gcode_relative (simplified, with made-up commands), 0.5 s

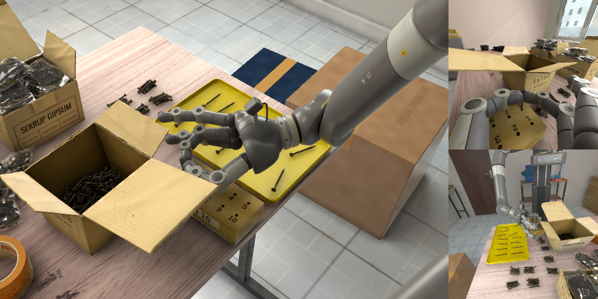R 608 -32 837, 36 91 -19, 93 -37 1, 0, tips 0 -12 158, 30 95 176, 0 8 160, -30 94 176. Camera 107 292 1487, 54 -44 -72, -61 -79 4

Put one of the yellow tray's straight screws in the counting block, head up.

G91 G1 X0.2 Y-1.2 Z-21.9 A-3.1 B1.0 C-0.3 S0.0
